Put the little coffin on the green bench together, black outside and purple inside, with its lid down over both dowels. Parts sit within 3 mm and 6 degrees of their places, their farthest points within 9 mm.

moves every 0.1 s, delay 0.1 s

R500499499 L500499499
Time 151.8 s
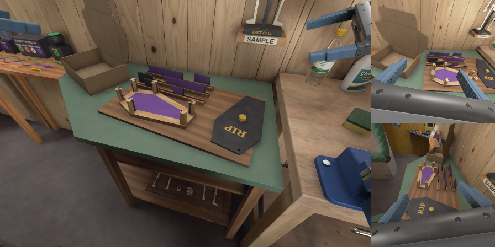C543 R571536359416538538528472592110e689578256 L408528364544536582586509449110e335621296

hold
L501499499
L502499500
L503499501499500499500
L504500502498501498500e503500506
L506500503498501498500e504501508
L507501504498501498500e504500508
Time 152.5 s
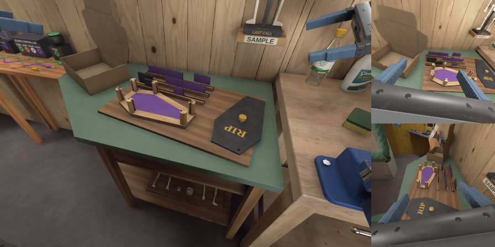C543 R571536359416539538528472592110e689578256 L409528365545537581586507449110e335621297

L508501505497501497500e504499508
L510501506496501497500e504499510
L511501507496501497500e505498511
L512502507496501497500e506500511
L514503508495501496500e507500513
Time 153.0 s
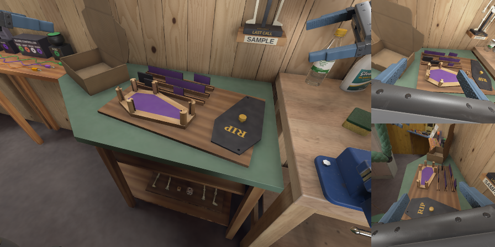C543 R571536359416539538528472592110e689578256 L414530368549540578585500447110e338620302

L516503509495502496500e508499515
L517503509494502496500e508498516
L519503510493502496500e508497517
L520503510493501496500e509496518
L522503510493501496500e510496519
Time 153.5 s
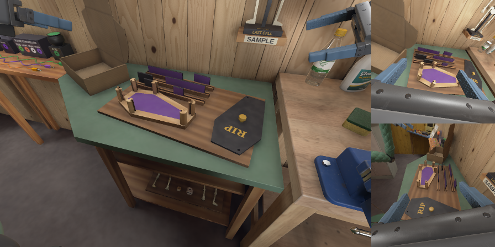C543 R571536359416539538528472592110e689578256 L422532374554544572583488445110e341619309

L523503510493502496500e510496519
L525504510492502496500e511495520
L527504510492501497500e512494522
L528504510491501497500e513492523
L529504510491501497500e513492522
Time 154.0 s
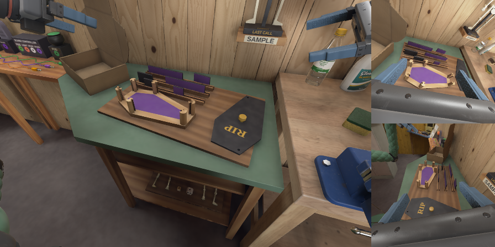C543 R571536359416539538528472592110e689578256 L435535380558550564580475446110e346615320

L530504509491501498500
L532504509491501499500
L533505508490501499500e515489524
L534505508490500499500e515488523
L534506507490499500500e516486524
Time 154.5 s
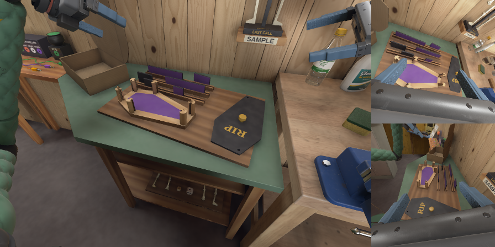C543 R571536359416539538528472592110e689578256 L450538385561558554579464450110e353609332

L534506506491499501500e515485523
L535507505490499501500e516483523
L534507505490498502500e516481523
L534508504490497503500e516480523
L534509504491497503500e517479522
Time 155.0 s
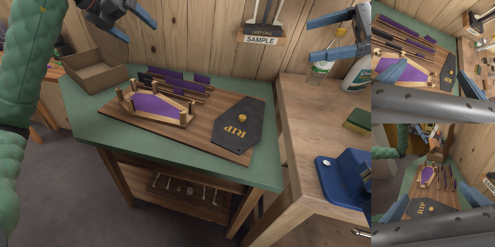C543 R571536358416538538528472592110e689578256 L470542389559569543581456460110e360600343

L533509503491496504500e516478521
L531510503491495505500e516476520
L530510503492495505500e516474519
L528511502493494506500e515475518
L525512502493493507500e515474517
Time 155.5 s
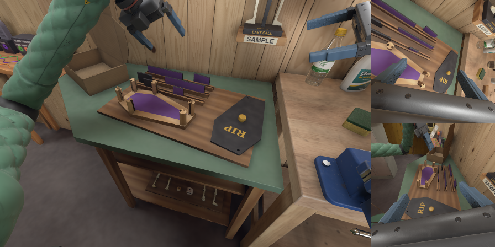C543 R571536358416538538528472592110e689578255 L488548392549580534587458474110e368586354

L523512503493493507500e513472515
L521513503494492507500e514471514
L518514503495491507500e515472513
L515514504496490508500e514470512
L512514506497490509500e514469511
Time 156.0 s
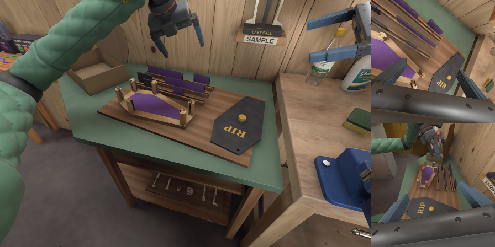C543 R571536358416538538528472592110e689578255 L500556394533589530594468492110e375570362

L509513506497489509500e512467509
Re499500503 L506513507498489508500e512468508
Re499503504 L503512507499488508500e511469506
L500512509500488508500e511470505
R499497499 L497510510500487509500e513468505
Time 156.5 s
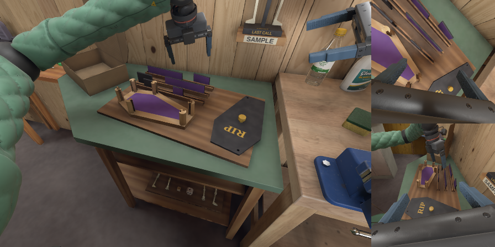C543 R571536358416538538528472592110e689577255 L505564398512594531598483513110e380552366

Re498504504 L494510510501487509500e511470503
L492509511502487508500e511471502
L489507512503487508500e508470500
L486505513503487508500e510471500
L485504512504487507500e509472499
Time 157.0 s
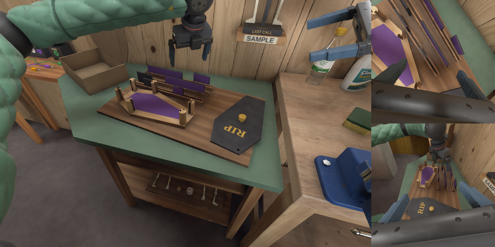C543 R571536358416538538528472592110e689577255 L502570404489594533593498536110e384534367

L483503513504487507500e509472498
L481501514505487507500e509471497
L480500513505488507500e509475497
L478498513505488507500e508476497
L477497513505488506500e508477496
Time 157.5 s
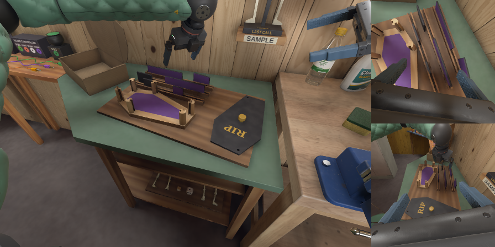C543 R571536358416538538528472592110e689577255 L493572412469588535582506557110e387519364

L477496512506488506500e508478496
L477495511506489505500e508480496
L478493511506490505500e507481496
L477493511506490505500e507482496
L477493509505490504500e507483496
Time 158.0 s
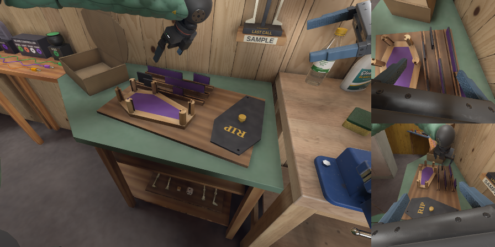C543 R571536358416538538528472592110e689577255 L482571418453581535568507573110e388506361

L477492509505491504500e506485496
L479491508505492504500e506486496
L481492506505493503500e507488497
L482492505505493503500e507490498
L483492505504494503500e506491498
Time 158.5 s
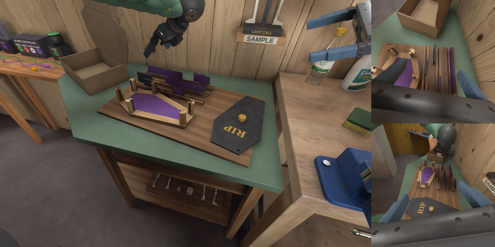C543 R571536358416538538528472592110e689577255 L471567423442574534555504584110e389497357

L485494504503495502500e507493499
L487493504503495502500e506494500
L489494503503496502500e506496501
L491495502502497501500e506497501
L493497501502498501500e505499501
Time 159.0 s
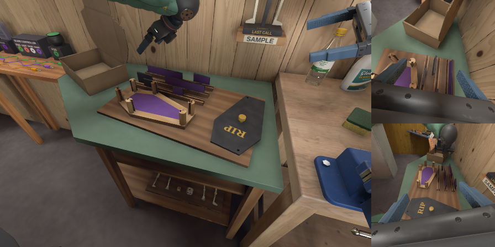C543 R571536358416538538528472592110e689577255 L464564426435569533546501589110e389492354

L495497500e505501503
Le505502504
hold
hold
hold
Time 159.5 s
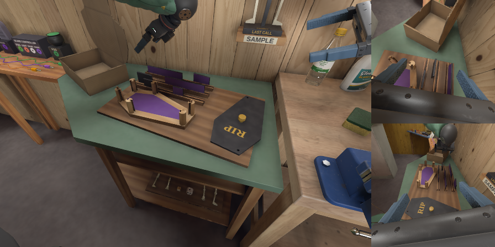C543 R571536358416538538528472592110e689577255 L462564427434568533545500590110e389490353

hold
L498499499
L497498498
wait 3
L494506505500499500500
L487514511500499500460
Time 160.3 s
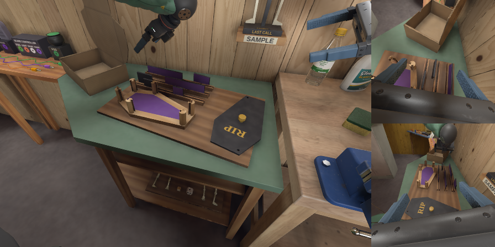C543 R571536358416538538528472592110e689577255 L462563426434568533545500590110e389490353

L481523517500500500460
L479528520500500500460
L479533520500500499460
L481535517501500499460e502521511
L485535512501500500475e504519511
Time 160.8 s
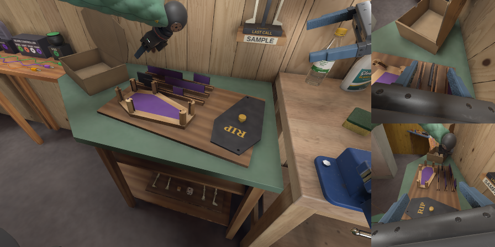C543 R571536358416538538528472592110e689577255 L454576435434568532544500590057e386498356

L491529507e506517511
L496522503e506515510
L498516500e506512508
L499508499e506508506
hold
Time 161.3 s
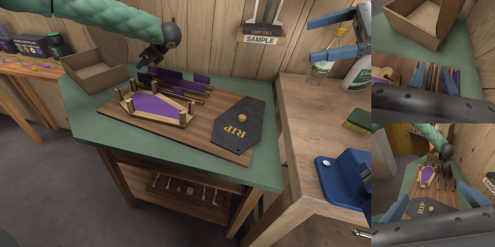C543 R571536358416538538528472592110e689577255 L449591439434568532544500590032e386505359

hold
hold
L499507500500499500500
L499516501
L499520500500499500500
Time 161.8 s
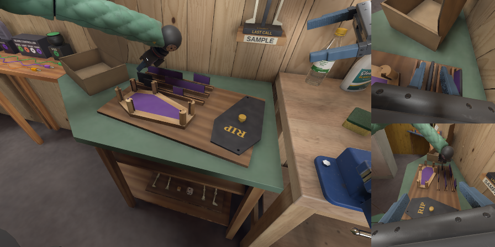C543 R571536358416538538528472592110e689577255 L449594439433568532543500590032e386506360

L499518500
L499515499
L499511499
hold
L499501499
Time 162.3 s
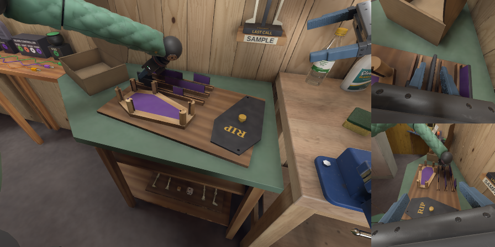C543 R571536358416538538528472592110e689577255 L450602439433568531542500591032e388511362

hold
L499499499500500499468
hold
hold
hold
hold
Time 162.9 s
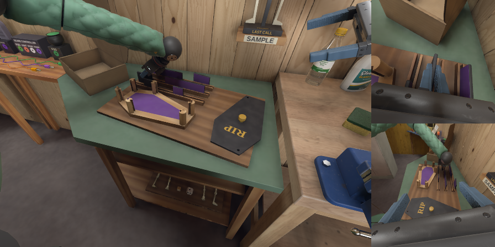C543 R571536358416538538528472592110e689577255 L450603439434568531542500591007e388511362

hold
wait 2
L500487499e508496502
L503474497e507489499
L508460495500500500500e507484497
L511454491e507483496
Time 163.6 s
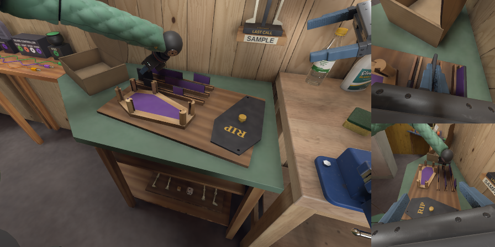C543 R571536358416538537528472592110e689577255 L451596439434568531542500591007e388508361

L508455483500502500500e500482492
L503460473500506500500e490482487
L493473462500510500500e477486481
L485488454500512500500e467494478
L481497451499513500500e462500477
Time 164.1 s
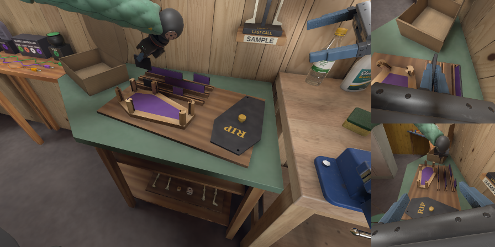C543 R571536358416538537528472592110e689577255 L452577426437568539552499585007e381497353

L481499451499513500500e462503476
L481500450499513500500e461505474
L482501451500513500500e462508474
L484501457500512500500e467509476
L486504464500510500500e473511481
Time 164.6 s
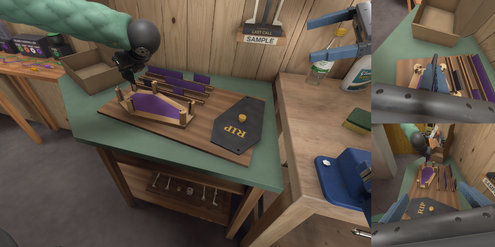C543 R571536358416538538528472592110e689578255 L443577400449568553571499570007e359498337

L490508476499506500500e484510490
L495511488499503500500
L499508496
hold
hold
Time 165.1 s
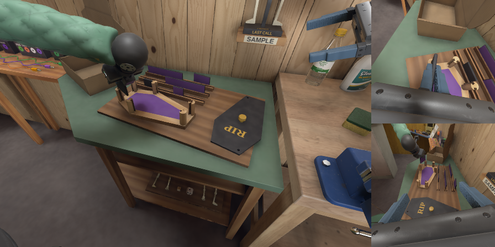C543 R571536358416538537528472592110e689578255 L440582392453568556577500564007e350502331

hold
hold
L499502499e502505505
L499506499e502513508
L499507499e500516508
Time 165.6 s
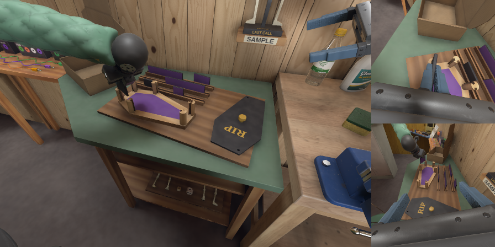C543 R571536358416538538528472592110e689578256 L440582392453568556577500564006e350503332

L499506499e501515508
L499505499501500500500
L499506499
L500510499
L500516499
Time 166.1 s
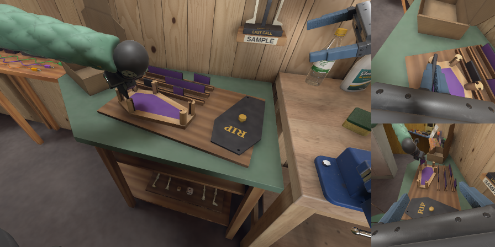C543 R571536358416538538528472592110e689578255 L440586392453568556577500564006e349508334

L500521499
L500523499e507508511
L500519499e507506510
L500512499e505505508
L499506499e505504506
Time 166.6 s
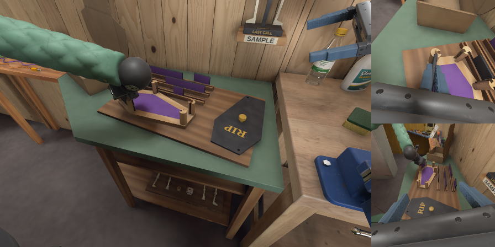C543 R571536358416538538528472592110e689578255 L440597392453568556577500564006e351512337

hold
hold
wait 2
L499499499500500500517
hold
hold
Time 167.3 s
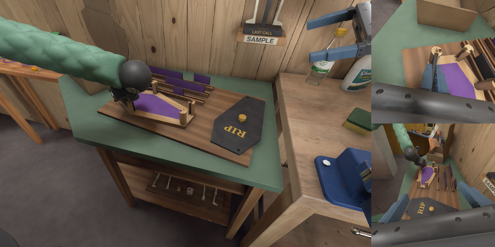C543 R571536358416538538528472592110e689578255 L440598392453568556577500564015e351513338

hold
hold
hold
hold
L500485499
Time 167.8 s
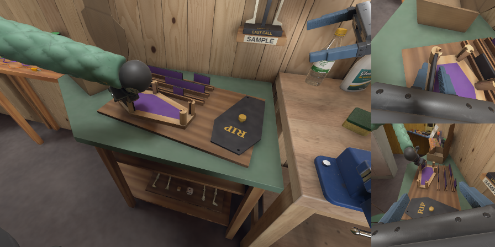C543 R571536358416538538528472592110e689578255 L440598392453568556577500564023e351513338

L502472500500500500509
L512467506500497499500e514483505
L523472514500494499500e532478519
L537481523500491500500e550480534
L544493527499490500500e561488541
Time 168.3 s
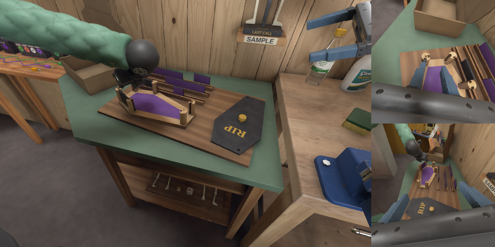C543 R571536358416538538528472592110e689578256 L447586396450568553573499569032e356507340

L548499528499489500500e564493541
L548498528500489499500e564495537
L546498527501489499500
L545498527500489499500
L546499527500489499500
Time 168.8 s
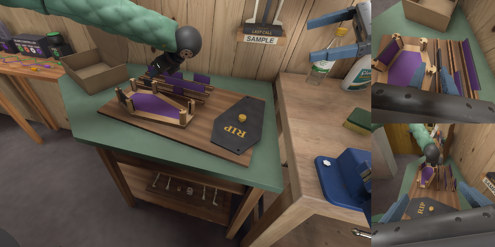C543 R571536358416538537528472592110e689577255 L472585411441569541557500582032e386501358

L545500527500490499500
L540504524500491500500
L532509519500493500500e547513517
L517513510501496499500e531513512
L504514503
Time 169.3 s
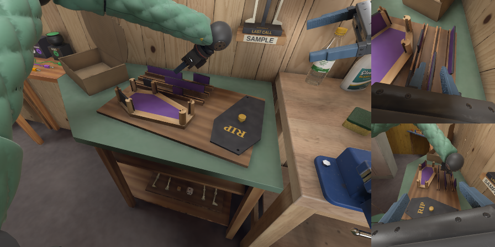C543 R571536358416538537528472592110e688577255 L493588423435570530543501590032e413506369

L498509500
hold
L500499499500500500500
hold
L499500499
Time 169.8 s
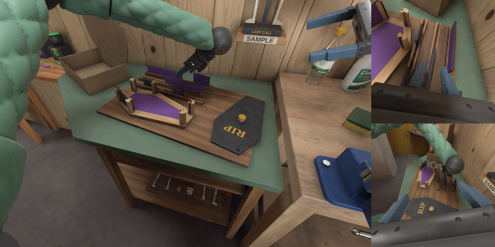C543 R571536358416538538528472592110e689577255 L493592424435570530542500591032e416508370

L498508499
L498516499
L499519499
L499518499
L499515499
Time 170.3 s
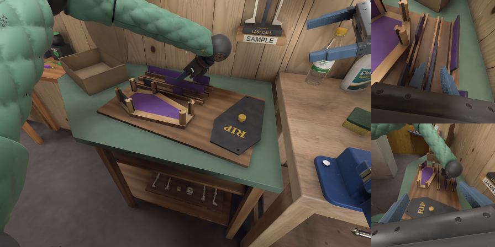C543 R571536358416538537528472592110e689577255 L493598424435570530542500591032e417511371

L499511499
hold
hold
L498499499500501500468
hold
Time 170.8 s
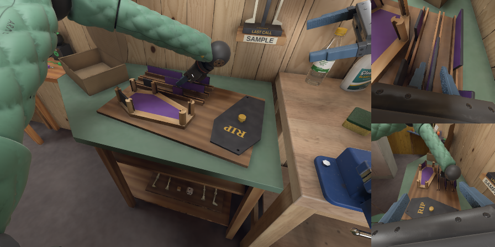C543 R571536358416538538528472592110e688577255 L493603424435570531543500591032e417514372

hold
hold
hold
hold
L499486499
L499472499e503489497
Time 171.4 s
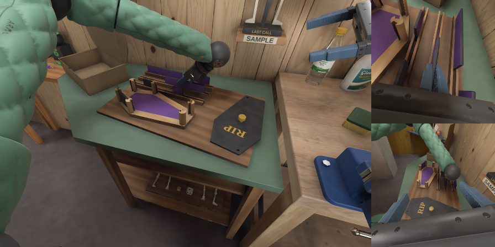C543 R571536358416538538528472592110e688577255 L493602424435569531543500590007e417514372

L499458498500501500500e499480493
L498452497500505500500e496477491
L497455495500511500500
L496464493500516500500
L495478492500518500500
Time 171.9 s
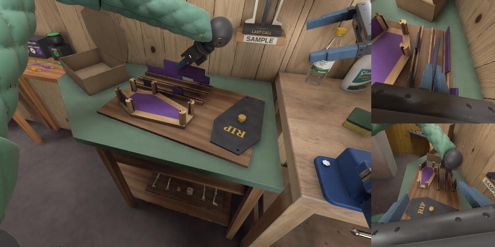C543 R571536358416538538528472592110e688577255 L493582422439570538553500585007e412503367

L496487491500519500500
L496495491500519500500
L496498491500519500500
L496499490500519499500e479500492
L496499490500520499500e477500491
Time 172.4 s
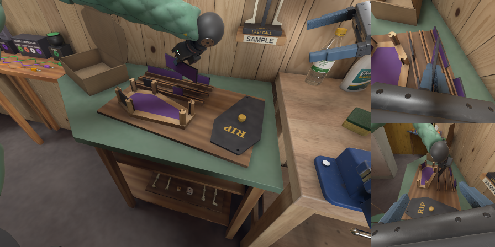C543 R571536358416538538528472592110e689577255 L491577419454569555577500564007e400498362

L496498489500520500500
L496499490500519500500
L497499490500519500500
L498499489500519500500
L497499489500520499500e474506488
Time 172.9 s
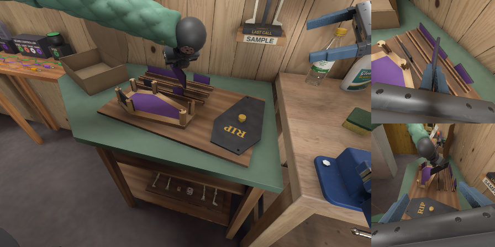C543 R571536358416538538528472592110e689577255 L490577413478569569595500530007e385499356

L497499489500520499500
L497498488500519500500
L497499488500519500500
L497499488500519500500
L497499488500519500500e473512486
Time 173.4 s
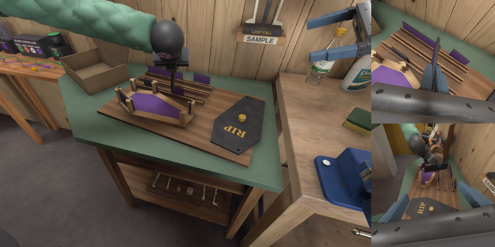C543 R571536358416538538528472592110e689577255 L489577408504569572600500494007e369502348

L497499488500520500500e474510485
L497499487499520499500e474512484
L497498487499519499500e475513484
L496499487500519500500e477513484
L496499487500520500500e478512484
